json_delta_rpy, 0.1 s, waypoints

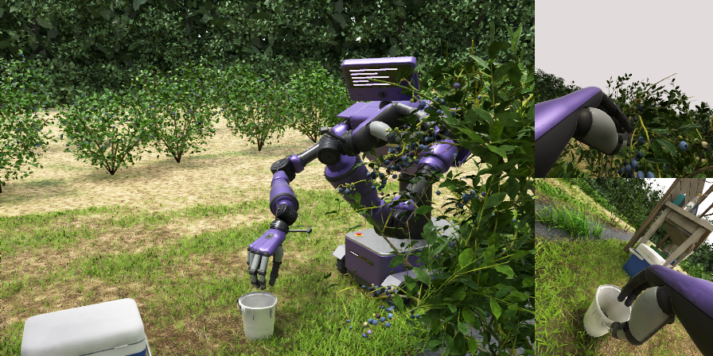R 926 115 222, 18 11 -98, 84 50 21, 60, tips 26 39 218, 42 125 220, 11 125 219, -17 70 115, -37 68 104. L 683 826 954, -28 95 -16, 69 8 -72, 0, tips 25 -68 217, 38 -96 220, 7 -90 218, -22 -89 213, -48 -93 192. Camera 1690 1981 1123, -38 -90 -20, -92 39 -2

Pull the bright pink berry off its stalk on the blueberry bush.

{"right": {"position": {"x": 0.2, "y": 0.0, "z": 0.4}, "thumb": {"thumb_x": 0.1, "thumb_y": -0.3, "thumb_z": -0.3}, "index": {"index_x": 0.0, "index_y": 0.2, "index_z": 0.0}, "middle": {"middle_x": 0.0, "middle_y": 0.2, "middle_z": 0.1}, "ring": {"ring_x": -0.3, "ring_y": 0.4, "ring_z": 0.4}, "little": {"little_x": 0.5, "little_y": -0.1, "little_z": 0.3}}, "left": {"position": {"x": 4.6, "y": -15.3, "z": 2.8}, "rotation": {"roll": 0.4, "pitch": 0.4, "yaw": -0.2}, "thumb": {"thumb_x": 3.3, "thumb_y": -11.9, "thumb_z": -3.7}, "index": {"index_x": -1.9, "index_y": 9.5, "index_z": -3.1}, "middle": {"middle_x": 0.0, "middle_y": -0.9, "middle_z": -0.8}, "ring": {"ring_x": 0.0, "ring_y": -0.8, "ring_z": 0.0}, "little": {"little_x": 0.0, "little_y": 0.1, "little_z": 0.0}}}
